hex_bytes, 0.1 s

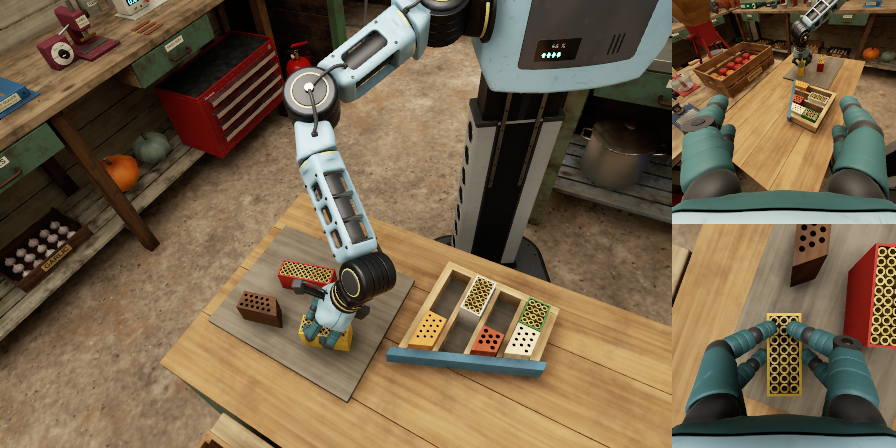R -130 747 378, -50 86 9, 19 0 98, 9, tips 19 -15 128, 19 10 127, -19 26 131, -19 -25 131. L 493 484 301, -93 36 -5, -1 12 99, 112, tips 19 66 131, 19 -66 131, -19 -66 131, -19 66 131. Base. Camera 824, -10 76 64, 99 13 0

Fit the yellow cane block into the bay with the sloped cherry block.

8387FE7A2800800800EB9800800800800800800800800800800800800800800800800800800000800800800800800800800800800800800800800800800
